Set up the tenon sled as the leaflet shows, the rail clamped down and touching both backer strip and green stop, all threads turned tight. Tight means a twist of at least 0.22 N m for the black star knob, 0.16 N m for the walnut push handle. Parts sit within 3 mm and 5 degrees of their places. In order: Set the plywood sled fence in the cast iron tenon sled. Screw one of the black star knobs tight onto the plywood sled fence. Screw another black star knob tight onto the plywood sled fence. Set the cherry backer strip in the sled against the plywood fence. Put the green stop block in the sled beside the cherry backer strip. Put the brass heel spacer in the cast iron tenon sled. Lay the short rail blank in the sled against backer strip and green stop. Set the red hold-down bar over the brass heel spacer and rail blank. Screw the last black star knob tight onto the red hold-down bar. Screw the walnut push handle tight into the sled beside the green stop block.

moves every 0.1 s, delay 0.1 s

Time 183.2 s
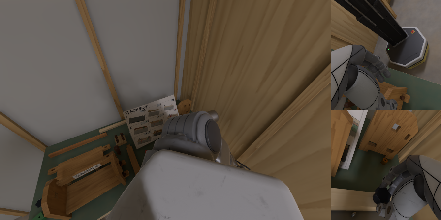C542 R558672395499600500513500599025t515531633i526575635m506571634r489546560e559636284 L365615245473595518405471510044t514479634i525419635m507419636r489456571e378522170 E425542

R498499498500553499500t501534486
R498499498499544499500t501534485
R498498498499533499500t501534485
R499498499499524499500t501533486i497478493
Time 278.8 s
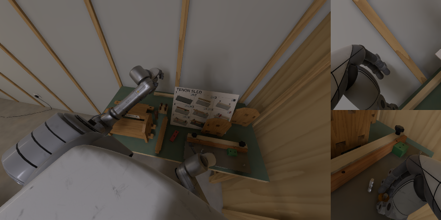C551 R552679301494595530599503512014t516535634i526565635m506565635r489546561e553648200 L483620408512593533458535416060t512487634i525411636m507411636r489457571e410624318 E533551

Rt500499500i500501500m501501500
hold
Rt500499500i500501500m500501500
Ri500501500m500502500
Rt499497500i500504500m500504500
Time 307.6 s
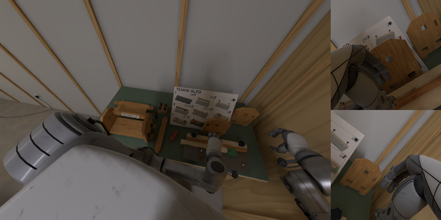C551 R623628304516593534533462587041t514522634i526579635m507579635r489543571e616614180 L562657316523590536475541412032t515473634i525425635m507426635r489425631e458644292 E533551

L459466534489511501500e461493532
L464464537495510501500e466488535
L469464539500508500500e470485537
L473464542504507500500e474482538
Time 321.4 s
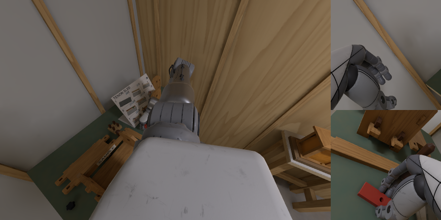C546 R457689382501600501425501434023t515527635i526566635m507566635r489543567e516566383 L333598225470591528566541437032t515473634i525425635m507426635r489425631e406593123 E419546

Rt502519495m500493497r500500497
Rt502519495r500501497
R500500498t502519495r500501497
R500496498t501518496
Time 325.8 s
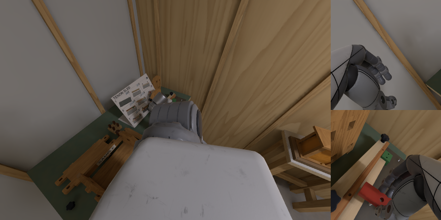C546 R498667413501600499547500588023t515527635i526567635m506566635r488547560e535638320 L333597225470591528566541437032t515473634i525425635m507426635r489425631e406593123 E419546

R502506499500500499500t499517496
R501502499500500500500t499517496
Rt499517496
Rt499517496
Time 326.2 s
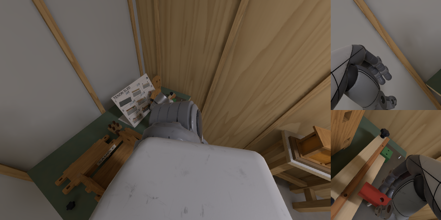C546 R499669413501600498548501588023t515527635i526567635m506566635r488547560e536638320 L333598225471591528566541437032t515473634i525425635m507426635r489425631e406593124 E419546

Rt499517496
R500498501t499517496
R499498503501499501500t499517496
R499498503t499517496
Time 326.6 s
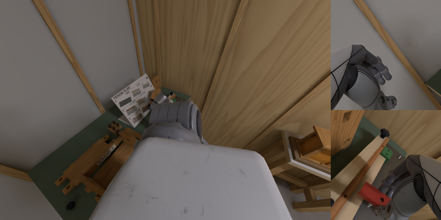C546 R499669414501600499548500588023t515527635i526567635m506566635r488547560e535638320 L333598225471591528566541437032t515473634i525425635m507426635r489425631e406593123 E419546

Rt499517496
Rt499517496
Rt499517496
Rt499517496
R501502498500500501500t499517496
R502506498t498517496
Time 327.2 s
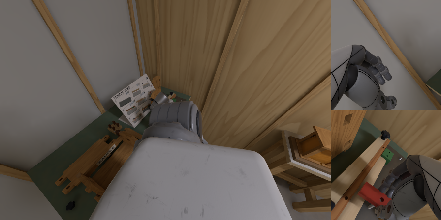C546 R499669415500600499547500588023t515527635i526567635m506566635r488547560e535638321 L333598225471591528566541437032t515473634i525425635m507426635r489425631e406593123 E419546

R502508498499500501500t498517496
R501508499t498517496
R501508499t498517496
R500509499t498517496m500491496
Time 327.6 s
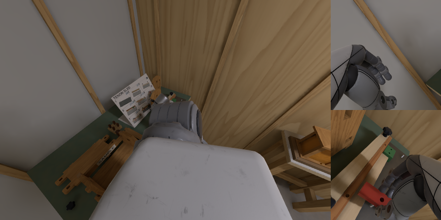C546 R499673414499600498547502588023t515527635i526567635m506566635r488547560e535638319 L333598225470591528566541437032t515473634i525425635m507426635r489425631e406593123 E419546

Rt498517496
Rt498517496
Rt498517496
Rt498517496
R501500499t498517496
R501502499t498517496
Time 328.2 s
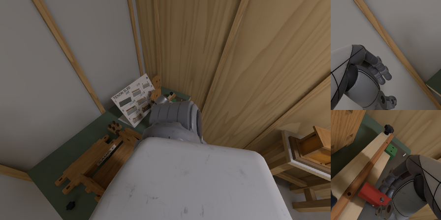C546 R499675414499600498547502588023t515527635i526567635m507566635r488547560e535638319 L333598225471591528566541437032t515473634i525425635m507426635r489425631e406593123 E419546

R501504498t498517496i499494498
R500504499t498517496
R500504499t498517496
Rt497517496m499490496
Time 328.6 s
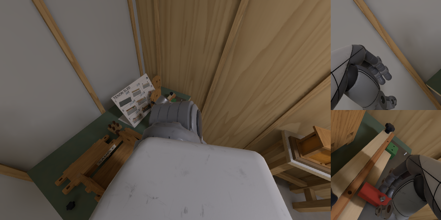C546 R499677414499600498547502588023t515527635i526567635m507566635r488547560e534639318 L333598225471591528566541437032t515473634i525425635m507426635r489425631e406593123 E419546

Rt497517496
Rt497517496
Rt497516496
R501500499t498512497i499495499m500492497
Rt499504499i500498500m500497499
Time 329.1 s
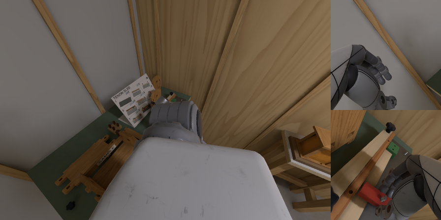C546 R499677414499600498547502588023t515527635i526567635m506566635r488547560e534639318 L333598225471591528566541437032t515473634i525425635m507426635r489425631e406593123 E419546

Rt500499500i500501500m500501500
hold
Ri500501500m500501500
Rt500499500i500501500m500501500
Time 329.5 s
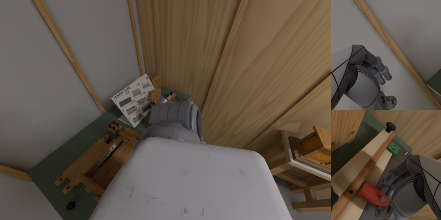C546 R499677414499600498547502588027t514525635i526569636m506568635r488547560e535639318 L333598225471591528566541437032t515473634i525425635m507426635r489425631e406593123 E419546

Rt500497500i500503500m500503500
Rt499494500i500508500m500508500r500499503
Rt499496499i500508500m500508500r501497507
Rt500500499m500506500r501497507
Rr501498507
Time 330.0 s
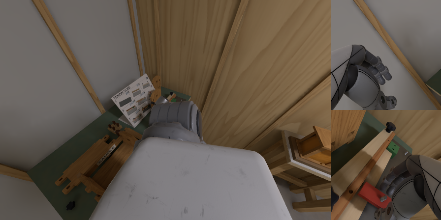C546 R499677414499600498547502588039t514521634i526576636m507576635r489545565e534639318 L333598225471591528566541437032t515473634i525425635m507426635r489425631e406593123 E419546

Rt500502500
Rr500500503
Rt500501500
hold
hold
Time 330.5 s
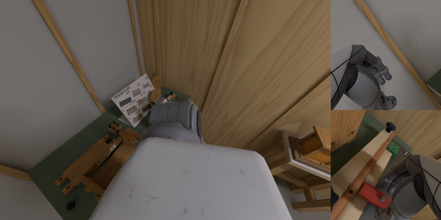C546 R499677414499600498547502588038t514523634i526577636m507577635r489544571e534639318 L333598225471591528566541437032t515473634i525425635m507426635r489425631e406593123 E419546

R501492499501499500500
R500485499501497501500
R499477500501490504500
R499474501501481506500m500501500e528487501
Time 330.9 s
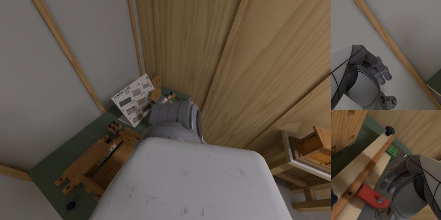C546 R498672414497600499541502591038t514523634i526577636m507577635r489544571e537638318 L333598225471591528566541437032t515473634i525425635m507426635r489425631e406593123 E419546

R499477501503471509500e541480498
R497482501505464512500
R492485498506460513500
R486485494508460512500i500501500
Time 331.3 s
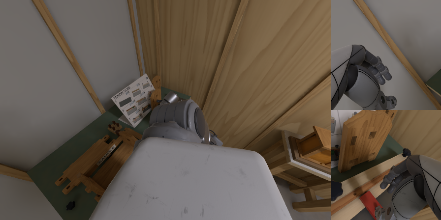C546 R495664415484599500493499600038t514523634i526577636m507578635r489544571e556628317 L333598225470591528566541437032t515473634i525425635m507426635r489425631e406593123 E419546

R475486485509462509500
R463487476509464506500t500499500
R454489469509465504500
R448489465509466502500m500501500
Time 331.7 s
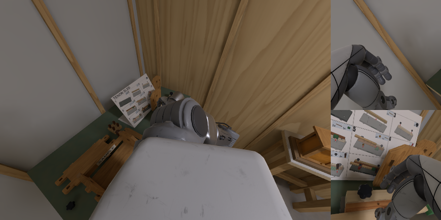C546 R480659406476597502443484581039t514523634i526578636m507578636r489544571e567616321 L332598225471591528566541437032t515473634i525425635m507426635r489425631e406593124 E419546

R447489463508467501500
R447489462508467501500
R447489462508467501500
R446489463508467501500i500501500
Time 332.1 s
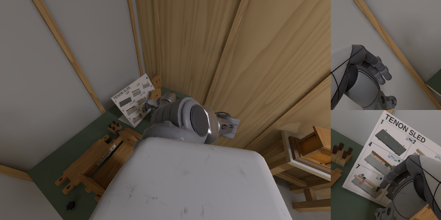C546 R457655391475597502413477543040t514523634i526578636m507579636r489544571e567608334 L333598225470591528566541437032t515473634i525425635m507426635r489425631e406593124 E419546

R446489463507467501500
R447489463507466500500t500499500
R447489462508467500500e462471555
R447489461507468500500e454474551
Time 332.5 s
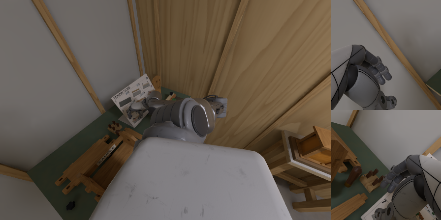C546 R434651375475597502403475495041t514522634i526579636m507579636r489544571e556597356 L333598225470591528566541437032t515473634i525425635m507426635r489425631e406593123 E419546

R448489459506469501500e448478546
R451489457504472501500i500501500m500501500
R454490454503475501500
R457491452501478501500
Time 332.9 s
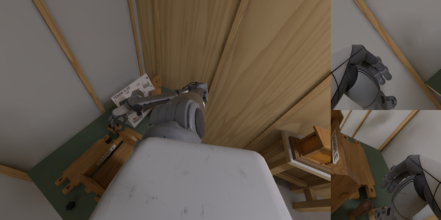C546 R416648360474597500412477459042t514522634i526580636m507580636r489544571e539591369 L333597225470591528566541437032t515473634i525425635m507426635r489425631e406593123 E419546

R459493449499481501500
R462494447497484501500t500499500e448520503
R464494445496487501500
R466495443494489501500
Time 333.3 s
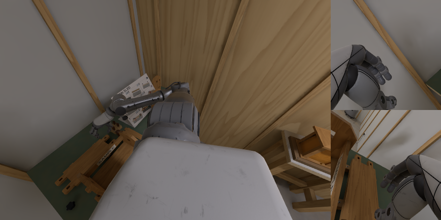C546 R397646336475596491427475436043t514521634i526580636m507580636r489544571e512597374 L333598225470591528566541437032t515473634i525425635m507426635r489425631e407593123 E419546

R467496443494491502500
R468496442494491502500t500499500i500501500m500501500
R470498441495489502500
R471501440497486502500
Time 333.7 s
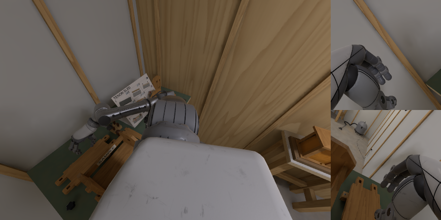C546 R383645311475595480438468428044t514521634i526581636m507581636r489544571e493608369 L333598225470591528566541437032t515473634i525425635m507426635r489425631e407593123 E419546

R474506440501480502500e441515479
R478510439505474502500e436509477
R484515441509468502500e432501475
R490519446512464501500e430494472
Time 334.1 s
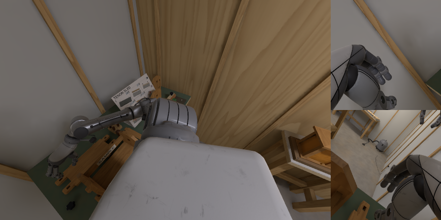C546 R375649289480595477463471412044t514520634i526581636m507581636r489544571e474611362 L333598225470591528566541437032t515473634i525425635m507426635r489425631e407593123 E419546

R496521452514461500500e431491467
R500522458515460498500t500499500i500501500m500501500
R502522462514461497500
R502522464512462496500
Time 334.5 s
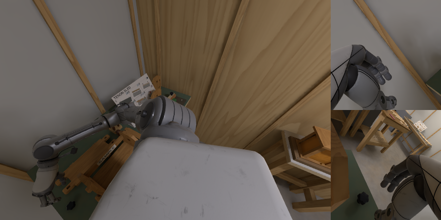C546 R374661268493599491525493403046t514520634i526582636m507582636r489544571e440607344 L334598225470591528566541437032t515473634i525425635m507426635r489425631e407593123 E419546

R502523471509469495500
R502523479507478496500
R502520489504488498500
R502515496502495499500
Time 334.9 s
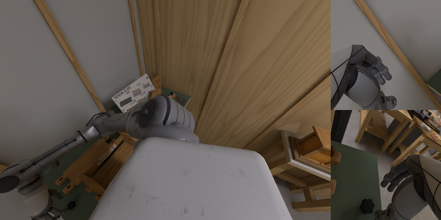C546 R374671260500600500556500417046t514520634i526582636m507582636r489544571e427606328 L334598226471591528566541437032t515473634i525425635m507426635r489425631e407593124 E419546

R502508501
hold
hold
hold
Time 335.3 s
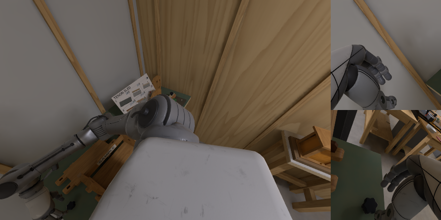C546 R374673259500600500557500418046t514520634i526582636m507582636r489544571e427606326 L334598225471591528566541437032t515473634i525425635m507426635r489425631e407593124 E419546

hold
hold
hold
R502500502
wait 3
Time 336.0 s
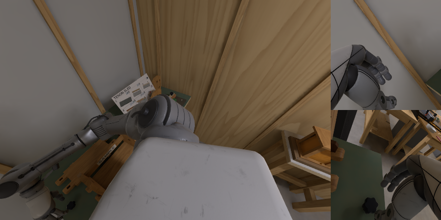C546 R374673260500600500557500418046t514520634i526582636m507582636r489544571e427606327 L334598225471591528566541437032t515473634i525425635m507426635r489425631e407593124 E419546

R501505501
R502513502t500501500i500499500m500499500
R502521502499500501500
R502524502
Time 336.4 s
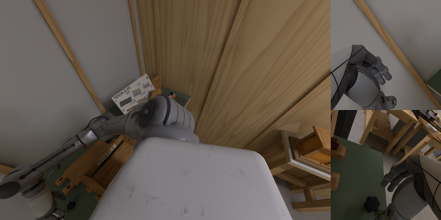C546 R375677260501600500557500418046t514520634i526582636m507582636r489544571e428608325 L334598225471591528566541437032t515473634i525425635m507426635r489425631e407593124 E419546

R502521501i500499500
R502516501
R501508501
R501502500
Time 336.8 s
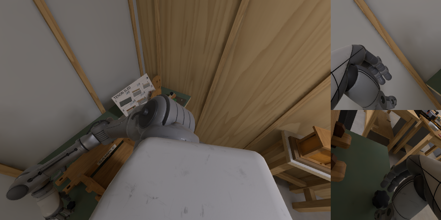C546 R375686261500600499557499418044t514521634i526581636m507581636r489544571e429611322 L334598225471591528566541437032t515473634i525425635m507426635r489425631e407593124 E419546

hold
hold
Rt500501500i500497500m500498500
Rt501505500i500494500m500494500
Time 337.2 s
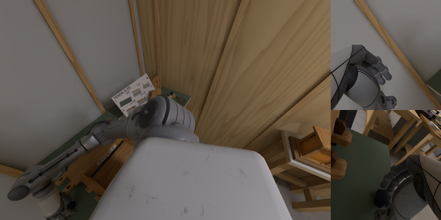C546 R375686260500600500557500418044t514521634i526580636m507581636r489544571e429611322 L334598225471591528566541437032t515473634i525425635m507426635r489425631e407593124 E419546

Rt501508501i500491500m500491500
Rt502510501i500489500m500489500
Rt502510500i500494500m500494500
Rt500503499i499498499m500499499
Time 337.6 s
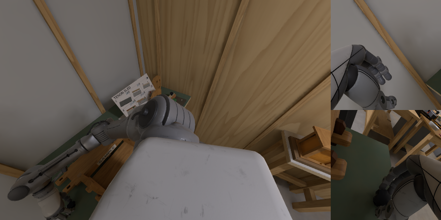C546 R375686260500600500557500418029t514526635i526572636m507572636r489544571e429611322 L334598225471591528566541437032t515473634i525425635m507426635r489425631e407593124 E419546

Rt502518495i498491497m500493497r500500499
Rt504533488i497483494m499485493r500500497
Rt505542481i497477492m499480491
Rt505541482r500500497
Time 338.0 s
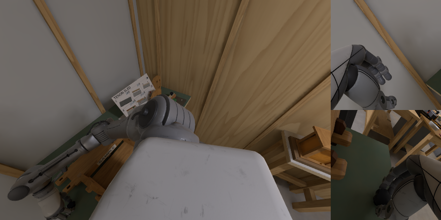C546 R375686261500600500557500418027t515529634i526572636m506571635r489544568e429611322 L334598225471591528566541437032t515473634i525425635m507426635r489425631e407593124 E419546

Rt505541482i497476491m500480491r500500497
Rt504540482r500500497
Rt504540482r500500497
R501498501t504540482r500501497
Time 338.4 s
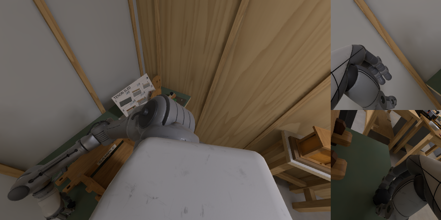C546 R375686261500600500557500418026t515530634i527572636m507571635r490544565e429611322 L334598225471591528566541437032t515473634i525425635m507426635r489425631e407593124 E419546

R501494501t504540482r500501497
R502487501t504540482r500501497
R504476501500500501500t505540482
R507465502499499503500t505540482r499501498
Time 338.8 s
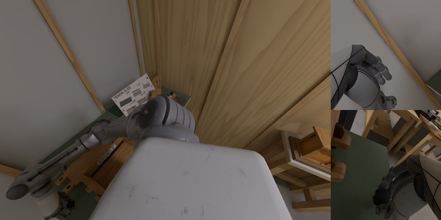C546 R375681261499600500557500418026t515529634i527572636m507571635r489545561e429610325 L334598225471591528566541437032t515473634i525425635m507426635r489425631e407593124 E419546

R512456504499497506500t505540482r499502499
R517450505498496509500t505540482
R520446506498496510500t505540482e511483535
R521444507498496510500t505540482i495476491
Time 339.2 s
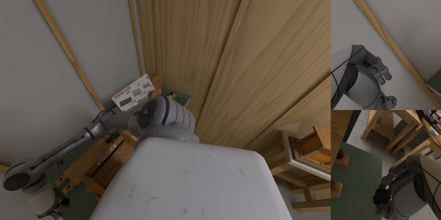C546 R381660262486599497561506421026t515530634i527572636m507571635r489547560e434604339 L334598225471591528566541437032t515473634i525425635m507426635r489425631e407593123 E419546

R522444511499496509500t505540482
R523447516499495508500t505540482
R524453525501495506500t505540482
R526458532502495504500t505540482
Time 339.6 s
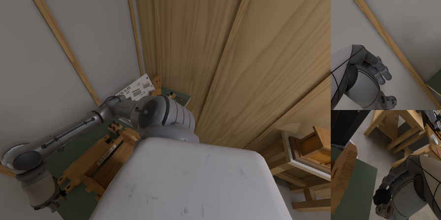C546 R389638269474596496564514425026t515529634i526572636m507571635r489547560e439595354 L334598225471591528566541437032t515473634i525425635m507426635r489425631e407593124 E419546

R527464539503495501500t504540482
R526470544504495499500t504540482
R524472546505496498500t504540482
R522474545505497497500t504540482
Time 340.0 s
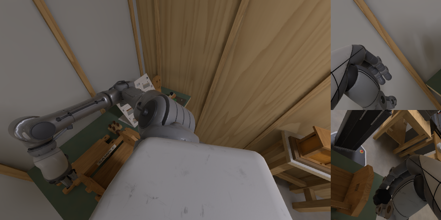C546 R400624287472596499569519430026t515529634i526572636m507571635r489547560e449582367 L333598225471591528566541437032t515473634i525425635m507426635r489425631e407593123 E419546

R517476540504498498500t504540482
R511479533503498498500t504540482
R506485524503499498500t504540482
R502490514t504540482
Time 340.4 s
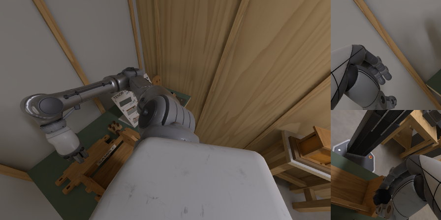C546 R405616300474596502571521433026t515529634i526572636m507571635r489547560e456574374 L333597225471591528566541437032t515473634i525425635m507426635r489425631e407593123 E419546

R501495506t504540482
Rt504540482
R501499500t504540482
Rt504540482
Rt504540482
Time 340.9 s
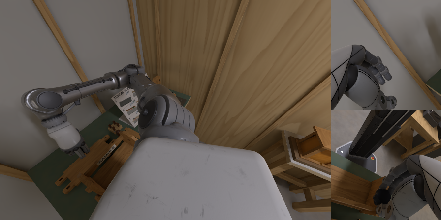C546 R405615303475597503571521433026t515529634i526572636m507571635r489547560e458571376 L333598225471591528566541437032t515473634i525425635m507426635r489425631e407593123 E419546

Rt504540482 B497496500
Rt504540482 B492488500
Rt504540482 B486478500
Rt504540482 B480470500
